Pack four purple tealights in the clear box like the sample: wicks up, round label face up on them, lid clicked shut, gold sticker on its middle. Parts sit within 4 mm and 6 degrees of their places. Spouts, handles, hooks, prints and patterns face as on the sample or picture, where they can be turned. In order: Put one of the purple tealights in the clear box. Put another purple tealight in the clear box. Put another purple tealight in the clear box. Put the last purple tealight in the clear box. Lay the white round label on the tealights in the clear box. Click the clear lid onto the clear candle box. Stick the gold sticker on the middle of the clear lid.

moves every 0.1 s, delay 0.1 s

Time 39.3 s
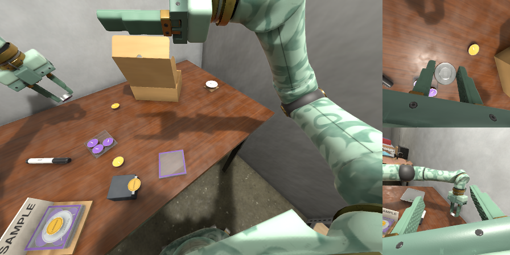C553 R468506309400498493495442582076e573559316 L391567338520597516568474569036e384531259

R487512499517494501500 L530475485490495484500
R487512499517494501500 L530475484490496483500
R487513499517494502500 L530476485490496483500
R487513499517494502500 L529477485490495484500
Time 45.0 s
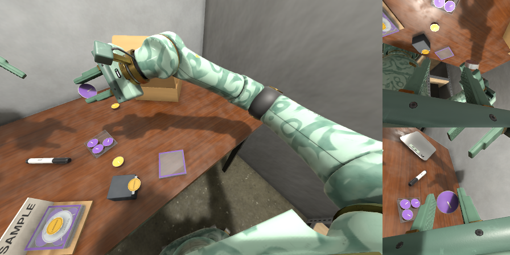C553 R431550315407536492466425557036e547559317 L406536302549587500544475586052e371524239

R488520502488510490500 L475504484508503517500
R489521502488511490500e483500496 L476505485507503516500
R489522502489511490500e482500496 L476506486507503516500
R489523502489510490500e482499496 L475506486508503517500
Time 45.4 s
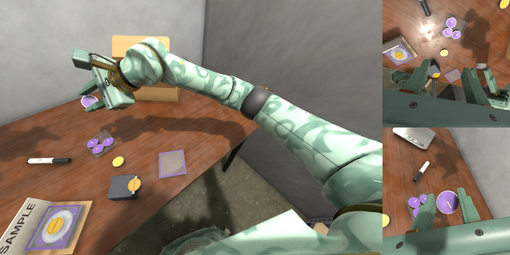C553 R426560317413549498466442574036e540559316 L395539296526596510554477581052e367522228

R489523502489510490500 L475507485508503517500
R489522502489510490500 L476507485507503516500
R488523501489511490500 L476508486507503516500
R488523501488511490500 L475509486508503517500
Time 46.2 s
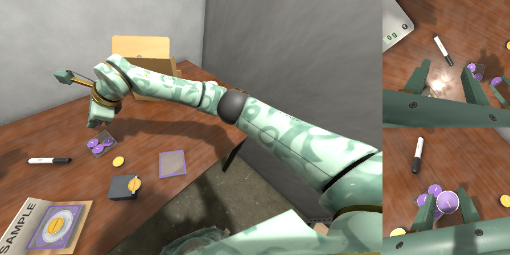C553 R416579318430571501480478595036e525557311 L374546285482593531568489572052e364527207

R490524501489510491500 L477509486507503516500
R492519500491509492500 L481507488506502513500
R494514500493507494500 L486505491505501510500
R496507500 L493503495503501506500
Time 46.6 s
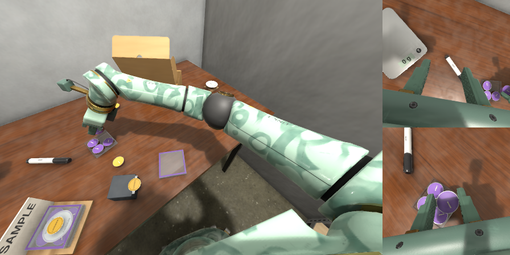C553 R412590319440580498492496600036e515555306 L364550280463583542573497569052e364532193

R499502500499501499500
hold
hold
R499507499
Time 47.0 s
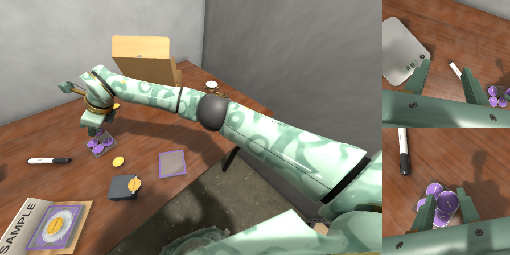C553 R411592319443582497495500600036e513555305 L363551278459580545573500568052e365533189

R498515500
R498516500
R500513499
R501510500 L500499499
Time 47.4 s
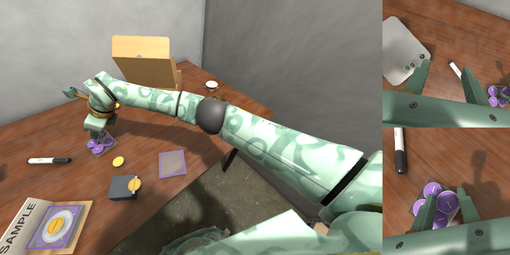C553 R410597319443582497495500600036e512557303 L363551278459580544573500568052e365532189

R501507501
R500504500
R500501500
hold
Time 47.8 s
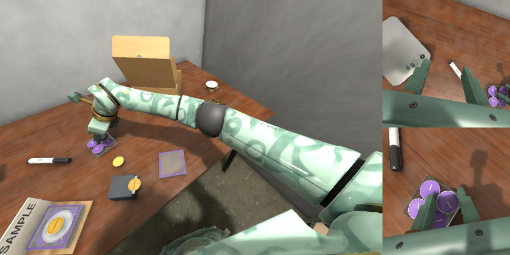C553 R410600319443582497495500600036e512559303 L362551278459580544573499568052e365533189

hold
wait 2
R500499499500500500504
hold
hold
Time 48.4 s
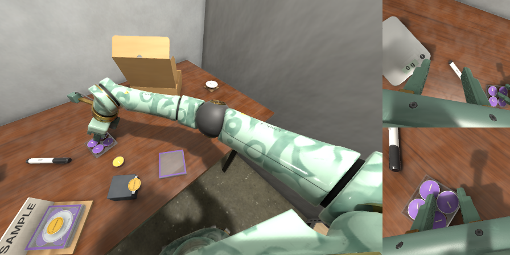C553 R410600319443582497495500600040e512559303 L362551278459580544573499568052e365533189

hold
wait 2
R505489500500500500540
R511480501500501500540
R528481504500504501540e529504518
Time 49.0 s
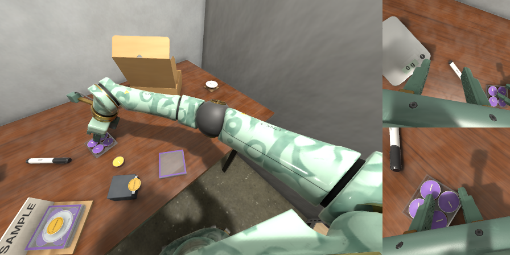C553 R411599319443582497495500600042e513558304 L362551278459580544573499568052e365533189

R544488506500506501523
R552492507500506501500
R552492506500506500500
R552492506500506500500
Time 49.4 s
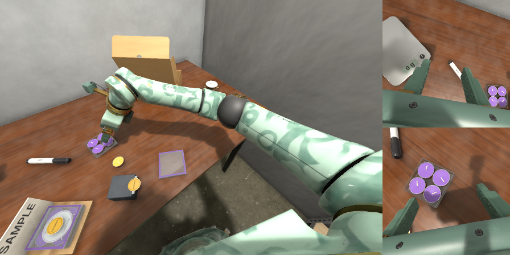C553 R427593321441581502503499600096e530561312 L362551278459580545573499568052e365533189

R553492506500506500500
R552493506500506500500
R553493506499506500500
R553493508499506500500e549503499
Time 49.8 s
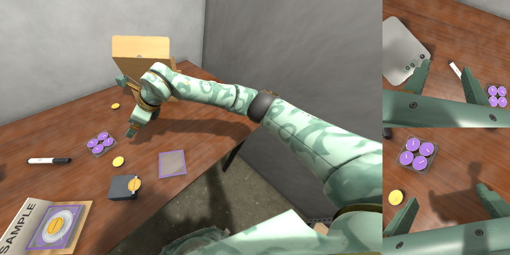C553 R449589324441580508512498599096e551562317 L362551278459580545573499568052e365533189

R551493510500507500500
R551494514500507501500
R550494517500507501500
R549495522499507500500
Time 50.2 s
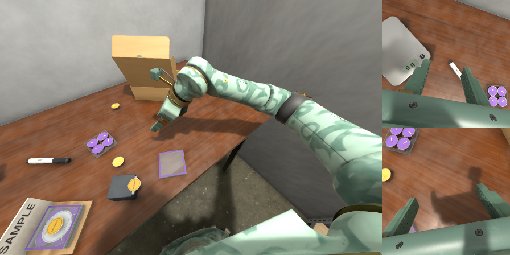C553 R474586329441579515523499597096e578562314 L362551278460580545573499568052e365533189

R546496526499507500500
R544498531500507501500
R542499534500508501500
R538500538500508500500
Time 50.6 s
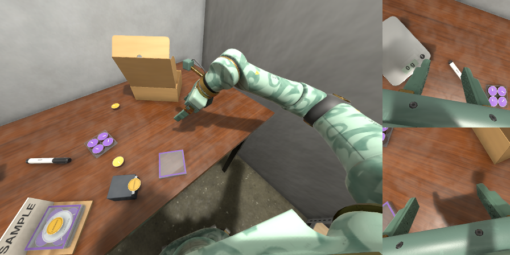C553 R494584341442579521534500594096e593559308 L362551278459580545573499568052e365533189

R534501541501508500500
R530502544501508501500
R528502546500507501500
R526503546500507501500
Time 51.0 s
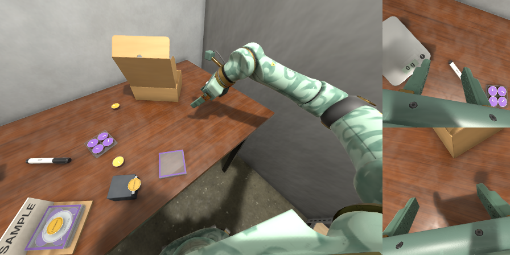C553 R507585357444578527543500590096e598558306 L362551278459580544573499568052e365533189

R524503548501507501500
R523503548501507500500
R523504548501508500500
R523504548501508501500
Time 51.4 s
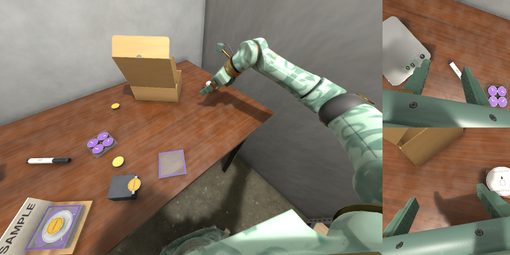C553 R519587380447578533553500585096e594557308 L362551278459580544573499568052e365532189

R523503546501507501500
R520502540501506500500
R514502530501505500500
R507501517
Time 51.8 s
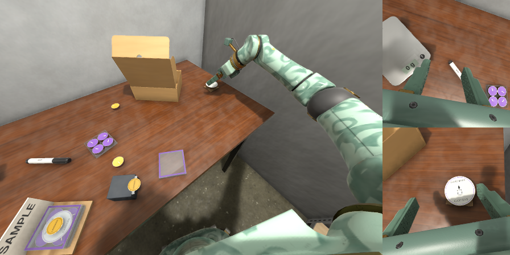C553 R528589396449577538560501580096e588556312 L362551278459580544573500568052e365532189

hold
R500499500
hold
R499501500500500500478
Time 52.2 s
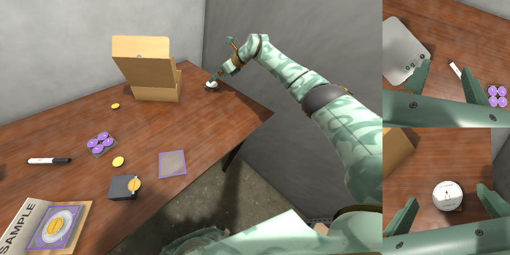C553 R530589401450577539562500579096e586555313 L362551278459580544573499568052e365532189

R494510503500501500500
R490520505
R491525504500501499500
R494522502
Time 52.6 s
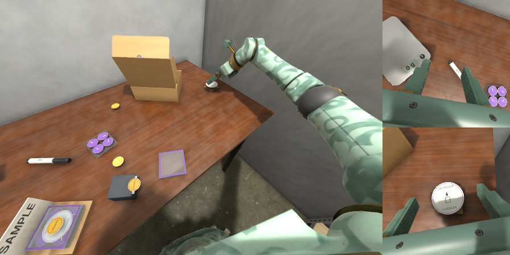C553 R527595402450577540562500578077e581558314 L362551278459580544573500568052e365533189

R498512500
R500503500
hold
hold
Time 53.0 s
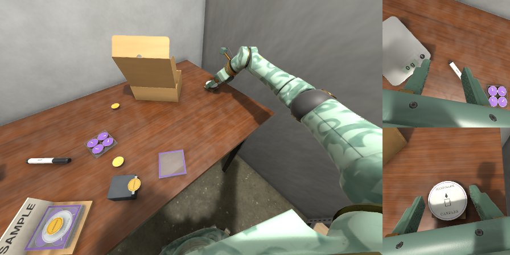C553 R526600403451577540563500578074e580559314 L362551278459580544573499568052e365532189

hold
hold
R501499499500500500486
hold
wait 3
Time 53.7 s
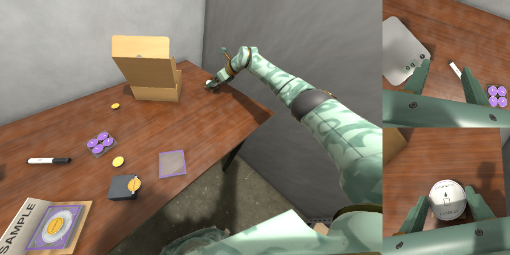C553 R526600402451577540563500578061e580559314 L362551278459580544573499568052e365533189

hold
hold
hold
R498491499
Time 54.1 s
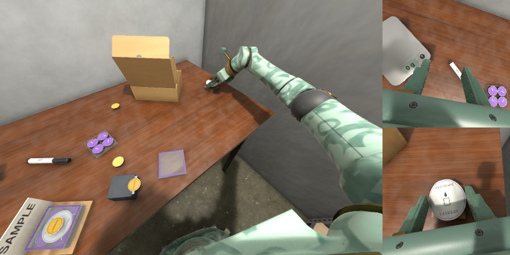C553 R526600402451577540563500578061e580559314 L362551278459580544573499568052e365533189

R495483497500500501500
R484483490500499501500
R473487483500497500500
R472492483
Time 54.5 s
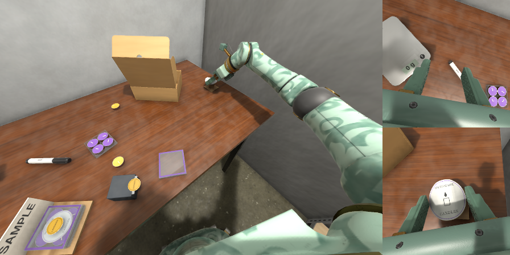C553 R523595401450577540562500578061e581558314 L362551278459580544573500568052e365533189

R479494487500498500500
R489497493
hold
R500499499
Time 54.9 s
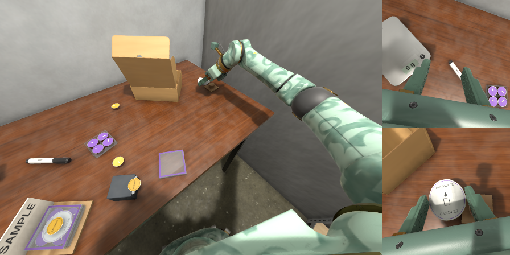C553 R514592396449577538560500580061e580558314 L362551278459580544573500568052e365532189

hold
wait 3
B499502499
B498504498
B497505497
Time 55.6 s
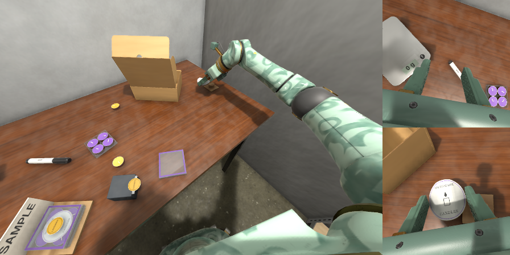C553 R514592395449577538560500580061e580558314 L362551278459580544573500568052e365532189

B496505496
B496506495
B496508495
B495509494
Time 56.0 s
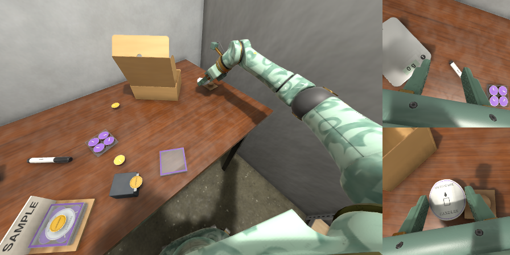C553 R513592395449577538560500580061e580558314 L362551278459580544573500568052e365532189

B495509494
B495508494
B495508494
B494509494
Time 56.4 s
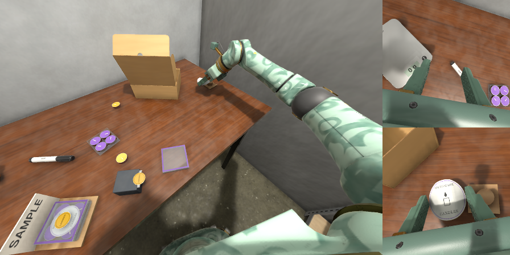C553 R514592395449577538560500580061e580558314 L362551278459580544573500568052e365532189

B495509495
B495508495
B496506495
B497506496
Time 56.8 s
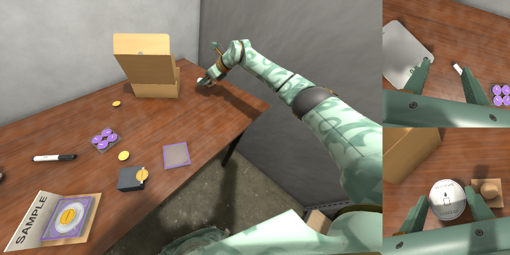C553 R514592395449577538560500580061e581558314 L362551278459580544573499568052e365532189

B497505497
B498504497
hold
hold
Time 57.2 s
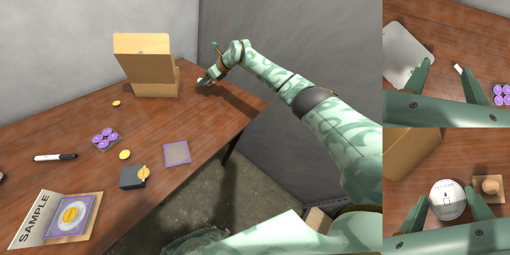C553 R514592396449577538560500580061e581558314 L362551278459580545573499568052e365533189

B499501500
B498502499
B498503498
B497504497
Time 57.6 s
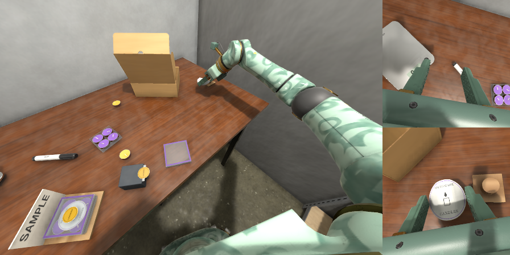C553 R514592396449577538560500580061e580558314 L362551278459580544573499568052e365533189

B496506496
B496507495
B496508495
B495508494
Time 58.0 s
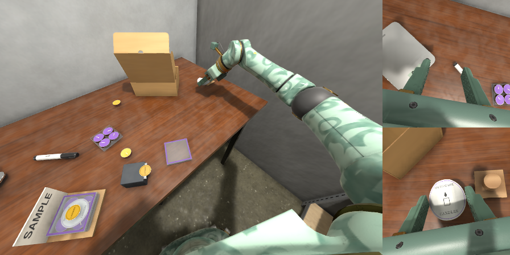C553 R514592395449577538560500580061e580558314 L362551278459580544573499568052e365533189

B495508494
B495509494
B495509494
B495509494
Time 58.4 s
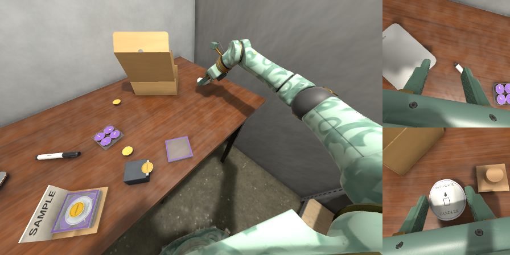C553 R514592395449577538560500580061e581558314 L362551278459580544573499568052e365532189

B495508494
B495508495
B496507496
B496506496
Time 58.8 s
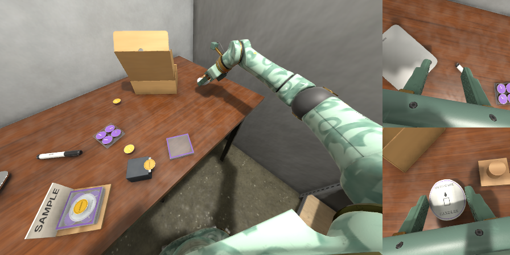C553 R514592395449577538560500580061e580558314 L362551278459580544573499568052e365533189

B497504496
B498503497
B499502499
hold
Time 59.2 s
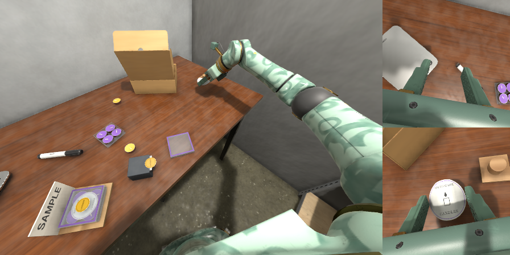C553 R514592395449577538560500580061e580558314 L362551278459580544573500568052e365533189

B499501500
B499502499
B498503497
B497505496
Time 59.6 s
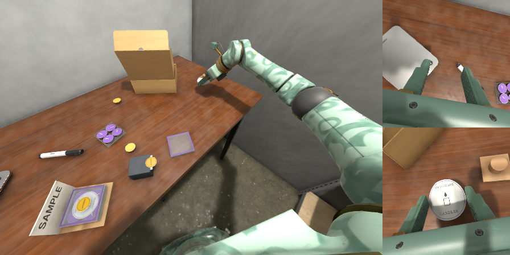C553 R514592395449577538560500580061e581558314 L362551278459580544573499568052e365532189

B496506496
R500499499 B496507496
B496507495
B495508494
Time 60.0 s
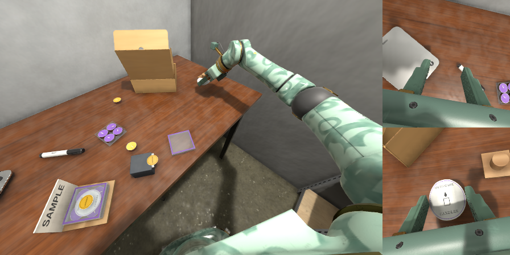C553 R514592395449577538560500580061e581558315 L362551278459580544573499568052e365533189

B495509494
B495509494
B495509494
B495509494
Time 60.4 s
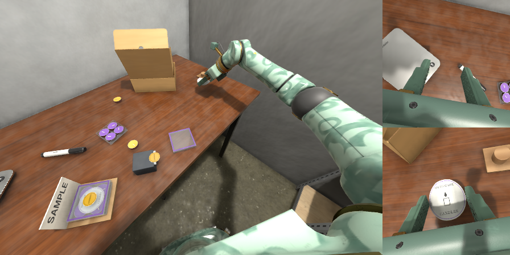C553 R514592395449577538560500580061e581558314 L362551278459580544573499568052e365532189

B495508495
B495507495
B496507495
B496506496
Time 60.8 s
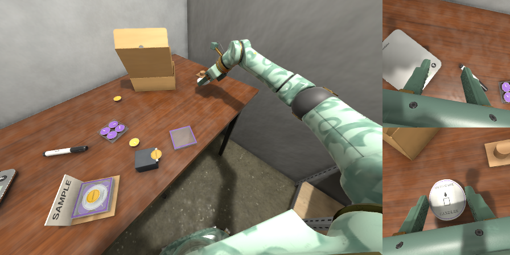C553 R514592395449577538560500580061e580558315 L362551278459580544573499568052e365532189

B497505497
B498503498
B499502498
hold
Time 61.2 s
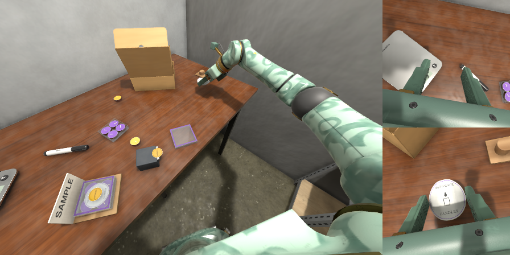C553 R514592395449577538560500580061e581558314 L362551278459580544573499568052e365533189

B499501499
B499502499
B498503498
B497504497
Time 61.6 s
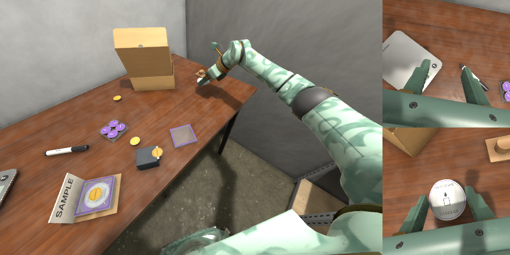C553 R514592395449577538560500580061e581558314 L362551278459580544573499568052e365532189

B497506496
B496507496
B495508495
B495508494
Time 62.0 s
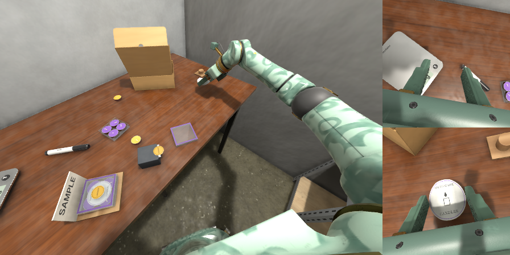C553 R514592395449577538560500580061e581558315 L362551278459580544573500568052e365532189

B495508494
B495509494
B495509494
B495509494
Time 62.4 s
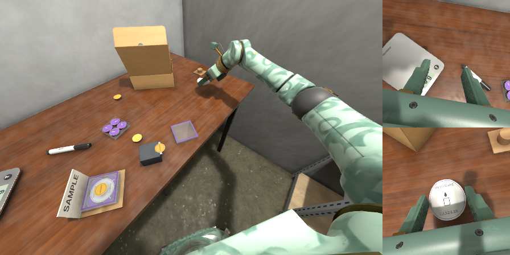C553 R514592395449577538560500580061e581558314 L362551278459580544573499568052e365533189

B495508495
B495508495
B496507495
B497506496
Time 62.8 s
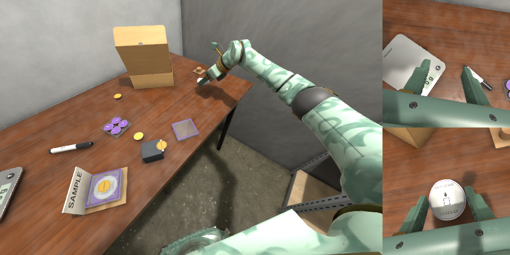C553 R514592395449577538560500580061e581558314 L362551278459580544573499568052e365533189

B497504497
B498503498
B498502498
hold
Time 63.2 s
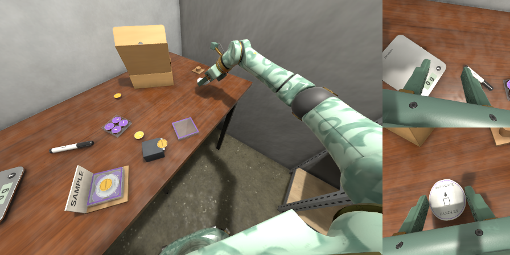C553 R514592395449577538560500580061e580558314 L362551278459580544573499568052e365533189

B500501499
B499502499
B498503498
B497505497
